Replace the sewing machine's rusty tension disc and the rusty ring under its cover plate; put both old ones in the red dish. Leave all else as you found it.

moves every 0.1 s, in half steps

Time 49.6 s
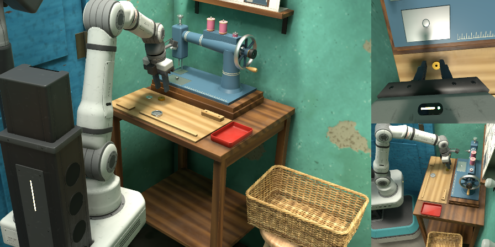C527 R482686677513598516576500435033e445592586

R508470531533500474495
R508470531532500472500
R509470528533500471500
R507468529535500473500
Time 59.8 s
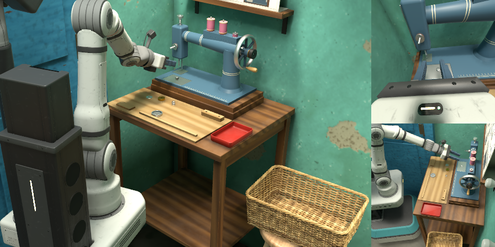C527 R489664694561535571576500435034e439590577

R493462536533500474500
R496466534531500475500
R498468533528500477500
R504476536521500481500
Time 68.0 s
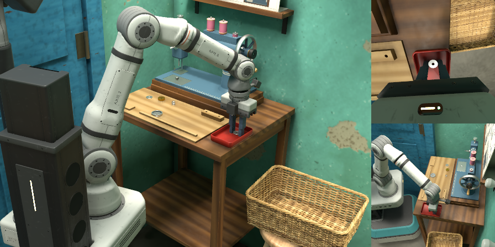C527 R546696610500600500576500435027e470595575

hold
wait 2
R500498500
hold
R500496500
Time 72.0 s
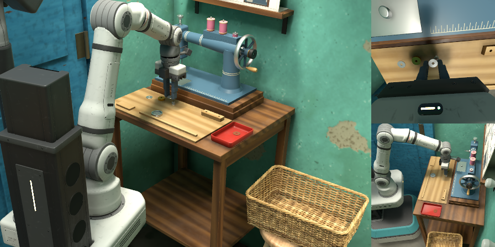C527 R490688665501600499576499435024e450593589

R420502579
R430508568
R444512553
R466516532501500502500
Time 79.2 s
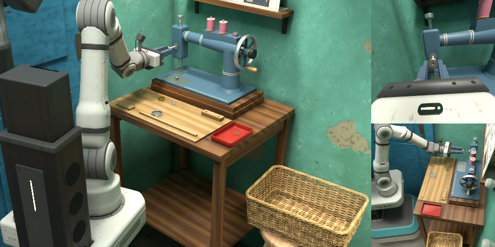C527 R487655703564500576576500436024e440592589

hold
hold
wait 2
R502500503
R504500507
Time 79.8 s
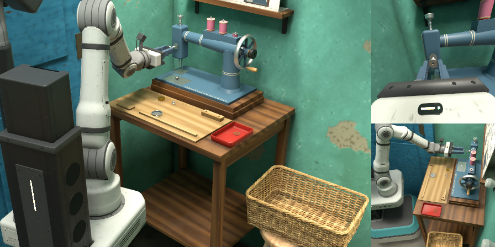C527 R488655704565500576576500435024e440593590

R507500507
R507500507
R507500507
R504500507
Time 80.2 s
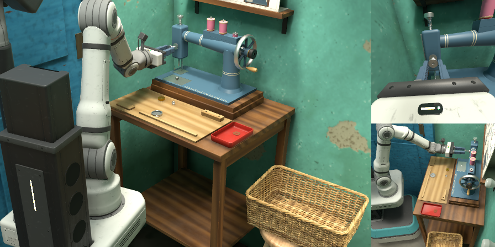C527 R489655705565500576576500435024e441593591

hold
R501500502
hold
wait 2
R507500507
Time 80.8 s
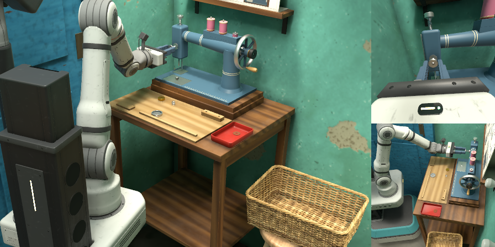C527 R490655706565500576576500435024e441593591

R513500516
R519500521
R519498521
R514498517
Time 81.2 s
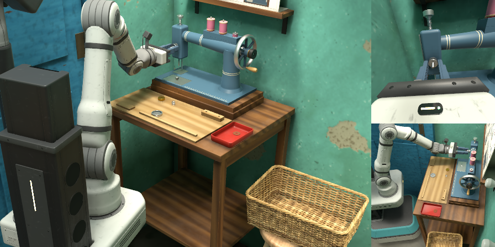C527 R493655710565500576576500435024e442594594

R510500512
hold
hold
R503500501
R500500500500500500510
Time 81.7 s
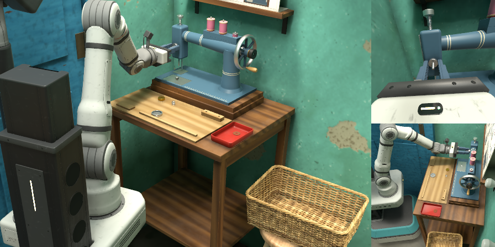C527 R493655711565500576576500435024e442595595

R500500500500500500509
hold
hold
hold
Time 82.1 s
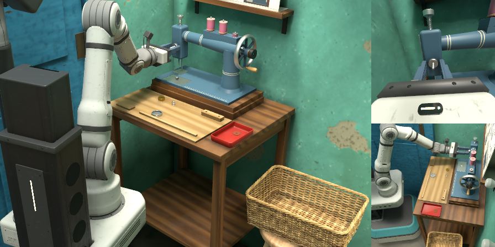C527 R494655711565500576576500435033e442595595

hold
hold
R496500493
R491500487
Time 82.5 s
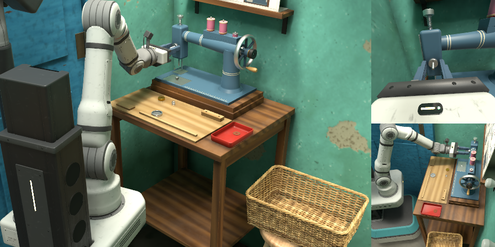C527 R493655710565500576576500435033e442595595

R482498476
R475498469498500501500
R472506461493500504500
R478512459489500509500
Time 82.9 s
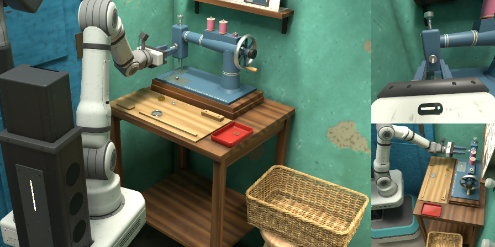C527 R490655706565501576576500435033e440593590

R491522461482500517500
R500528464474500522493
R507532467470500524500
R508532468469500525500
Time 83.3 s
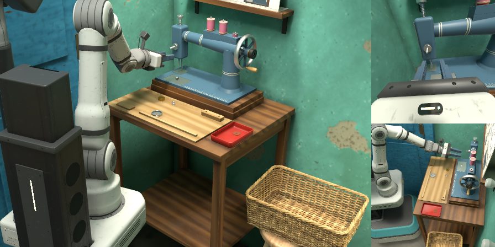C527 R488660697563522574576500435032e439590580

R508534468469500525492
R506532470469500525500
R506530470470500524500
R505528471472500523500
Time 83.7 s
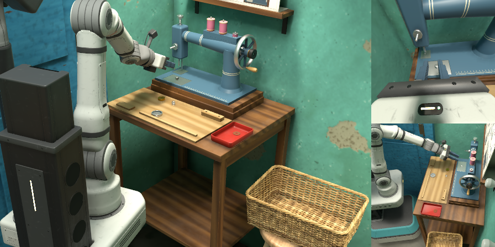C527 R489666692558545568576500435024e439589574

R504526473475500521500
R503522476477500520500
R505522478477500520500
R505522475477500520500
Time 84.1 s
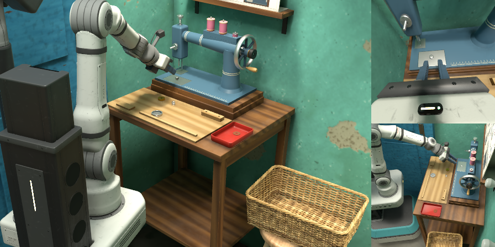C527 R490671686549565558576500435024e440589572

R504526473474500519500
R504528469473500520500
R502528467470500524500
R504530466470500527500
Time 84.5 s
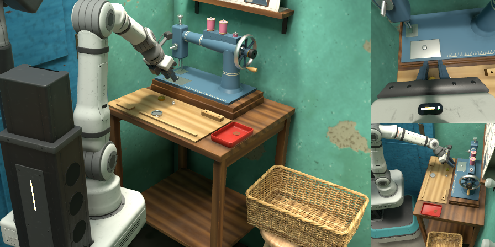C527 R491677680539581545576500435024e441589574

R503530465470498527500
R503530465469498525500
R503526465469500525500
R503526465469500525500
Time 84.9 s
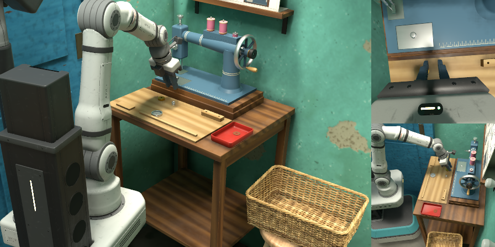C527 R492682673522594526576500436024e445590579

R503526465469500525500
R503524465470500524500
R502520470475500521500
R502516474479500516500
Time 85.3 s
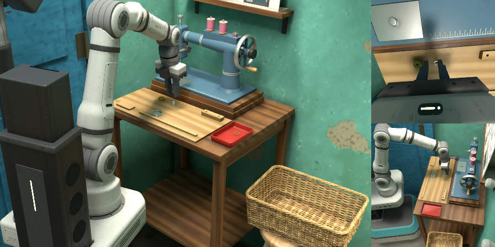C527 R492687666506600508576500435024e449592585

R502510482486500512500
R501506490490500507500
R501502494
hold
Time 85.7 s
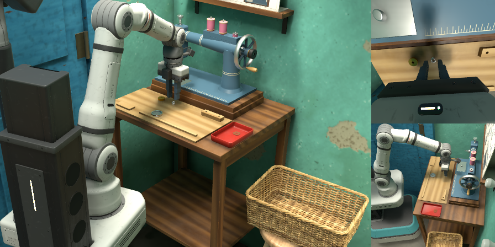C527 R493689663500600500577500436024e451593588

hold
R500500500
hold
hold
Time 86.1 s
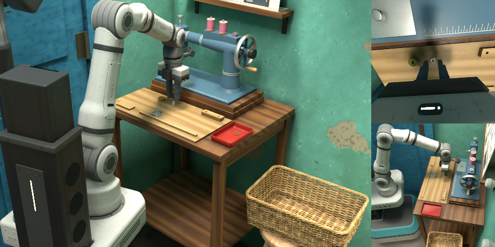C527 R493689663500600500576500436024e451593588

hold
hold
hold
hold
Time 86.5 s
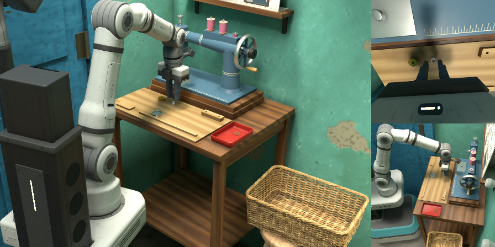C527 R493689663500600500576500436024e451593588

hold
R500508500
R501518502
R501526502
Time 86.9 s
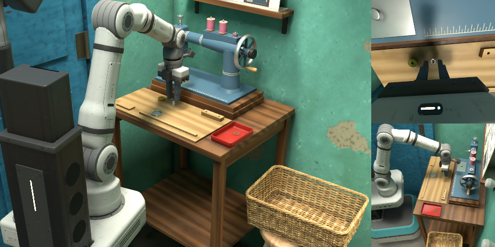C527 R493690663500600500576500436024e452594589

R501526502
R500518500
R500512500
hold
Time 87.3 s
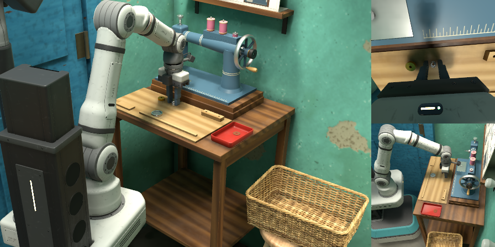C527 R493694664500600500576500436024e453594590

hold
hold
R500500500500500500495
hold
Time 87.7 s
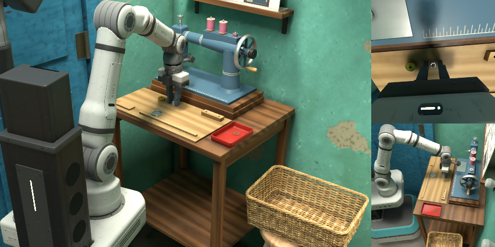C527 R493695664500600500576500436024e453594590

hold
R500498500500500500495
hold
R500500500500500500496
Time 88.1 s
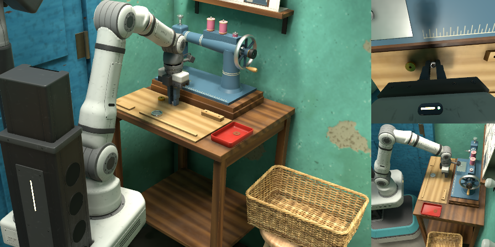C527 R493695664500600500576500436014e453594590

hold
R500500500500500500496
hold
hold
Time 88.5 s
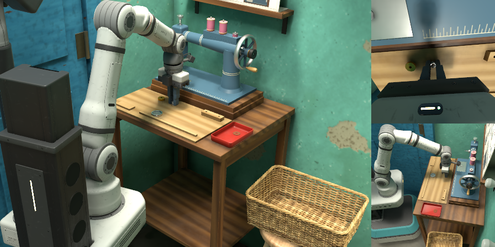C527 R493695664500600500576500436013e453594590

R500486500
R499474503503500498500
R498464511512500492500
R497464521521500484500
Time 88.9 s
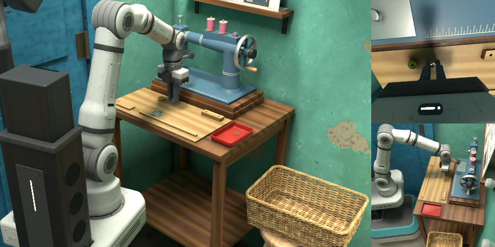C527 R493691664501600501576500436013e451593588

R495464529526500478500
R493468533531500475500
R493470536533500474500
R494470535533500474500
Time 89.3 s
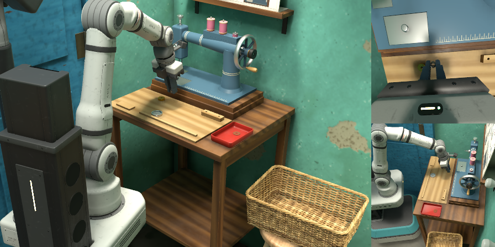C527 R492684671519596522576500436013e445590580

R495470537532500472500
R495470537533500474500
R494468535533500474500
R495468532533500474500
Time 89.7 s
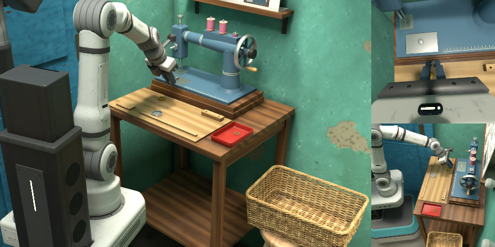C527 R491678678536583542576500435013e441589574

R492470532530500476500
R493472529528500477500
R495474525525500479500
R494474523524500482500
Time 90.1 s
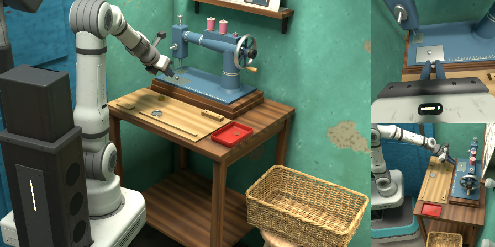C527 R489673684548567557577499436013e440589572

R495474525524502482500
R495472525526500478500
R494470528530500476500
R492466532531500475500
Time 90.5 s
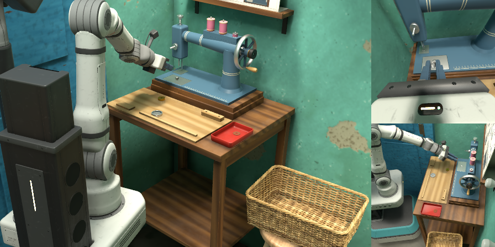C527 R488667689556548567576500436013e439589573

R490464533533500474500
R490462533533500474500
R491462530533500474500
R489464531533500474500
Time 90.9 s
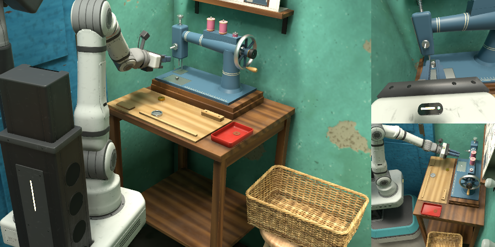C527 R487661695562526574576500435013e439590579

R494468530528500477500
R500474529521500481500
R508482526514500488500
R512492521507500493500
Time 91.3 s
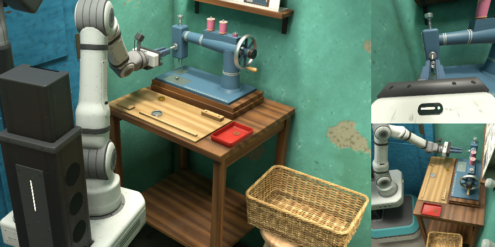C527 R486655701564503576577500436013e439592587

R509496511503500498500
hold
hold
R500500500
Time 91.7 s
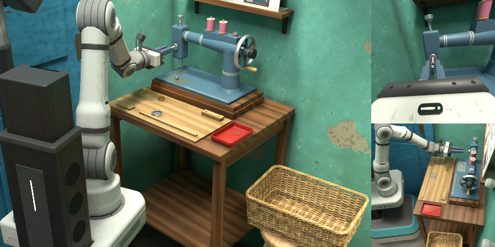C527 R487654703564500577577500436013e440592588

hold
hold
R502500503
R505500508
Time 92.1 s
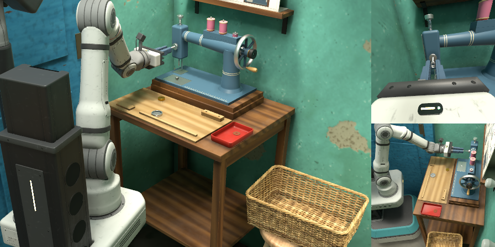C527 R487654703564500577577500436013e440592589

R507500510
R507500510
hold
hold
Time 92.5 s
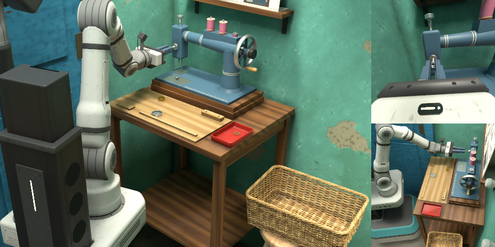C527 R489655705564500576576500436013e440593590

hold
hold
R507500507
R513500516
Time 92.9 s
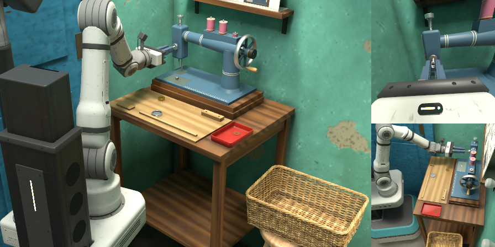C527 R489655705564500577577500436013e440593591

R518500520
R517500518
R513500516
R508500512
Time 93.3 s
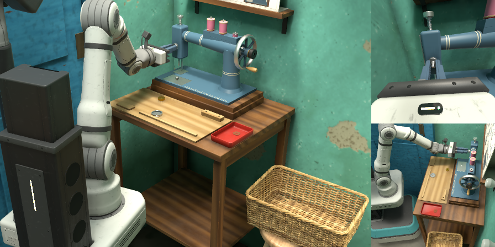C527 R492655709564500576576500436013e442594594

R503500505
hold
hold
R504500502
R505500504
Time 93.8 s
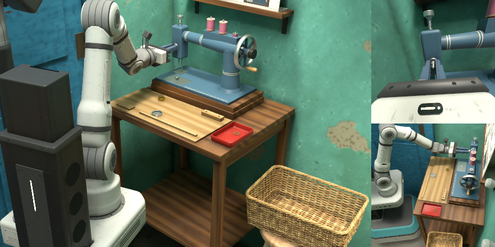C527 R493655710564500577577500436013e442594594

hold
hold
R503500501
R500500500500500500510
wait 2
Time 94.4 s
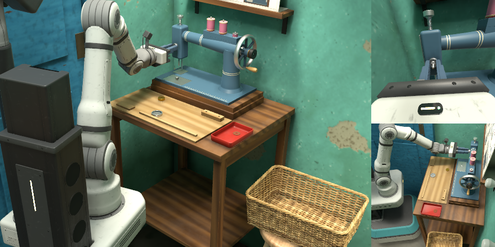C527 R493655710564500577577500436019e442594594

hold
hold
hold
hold
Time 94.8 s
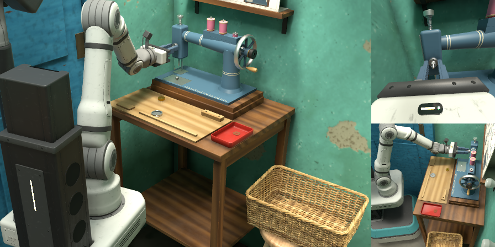C527 R493655710564500577577500436023e442594594

R497498495
R493498490
R485498481
R478502474
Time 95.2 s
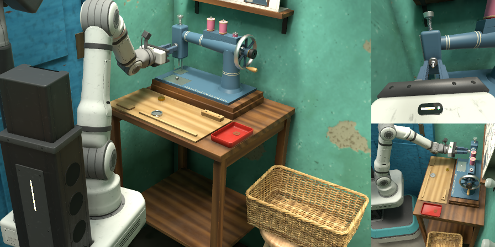C527 R491654708564500577577500436023e441594593

R475508466493500504500
R476514463488500510500
R484522465478500517500
R490530471472500523515
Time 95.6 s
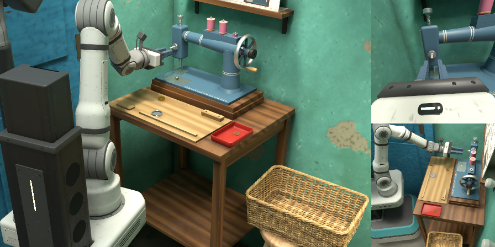C527 R487657701564510576577500436023e439591585

R497534473469500525500
R498534475467500526500
R498534475467500526500
R496534476468500528500
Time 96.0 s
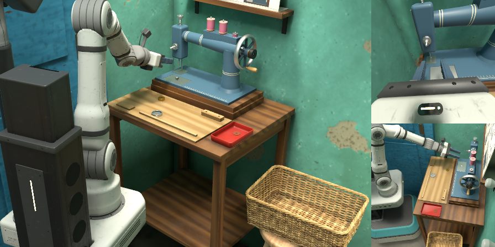C527 R486664696560538571576499435038e439590578

R496534476470500527500
R496530479470500524500
R496528479474500522500
R496528479474500522500
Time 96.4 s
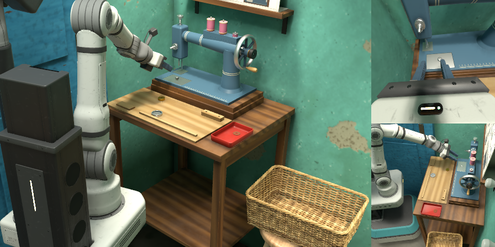C527 R485670691552560561576500435038e439589576

R496528476472500523500
R496528476470500524500
R495532474469500525500
R493532471467500526500
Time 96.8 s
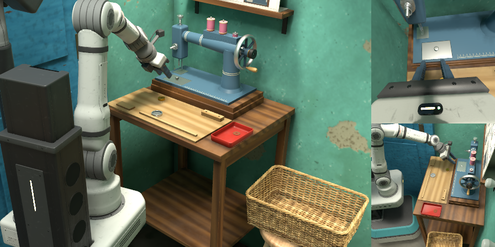C527 R485676687540578547576500435038e440589577

R493532471467500526500
R491532472468498528500
R491532472468498528500
R492528469467500526500
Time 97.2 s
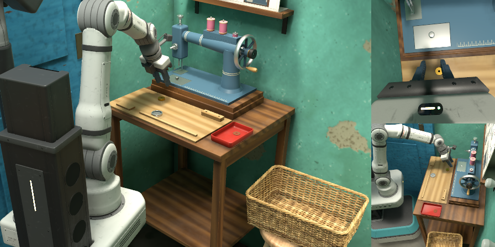C527 R483681682526591531576500436038e443591582

R493528471467500526500
R494526473469500525500
R495522474472500523500
R496518479476500518500
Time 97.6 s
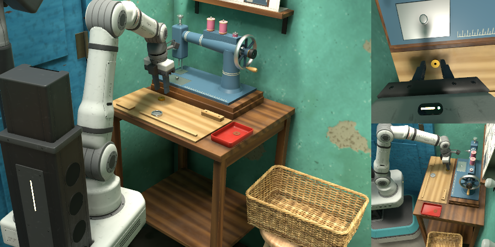C527 R482687676509599510576500436038e447593590

R497512485484500513500
R499508491491500508500
hold
hold
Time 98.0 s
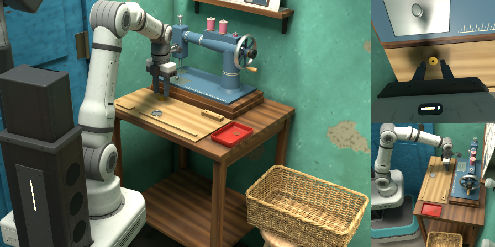C527 R481689673500600501576500436038e449595593

hold
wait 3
R500508500
R500516500
R500522500
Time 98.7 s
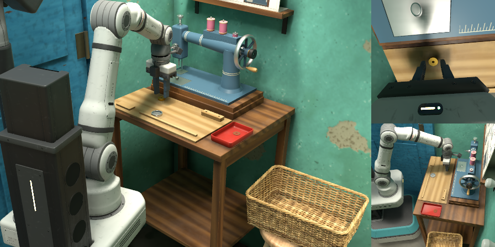C527 R481691673500600500576500436038e449595593

R500522500
R500518500
R500512500
R500506500
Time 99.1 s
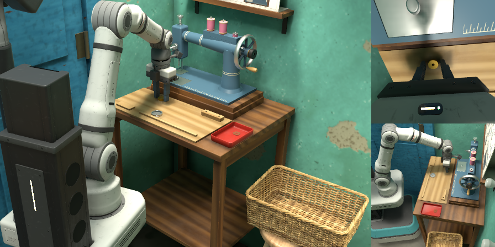C527 R481694673500600500576500436038e450595595

hold
hold
R500498500500500500463
hold
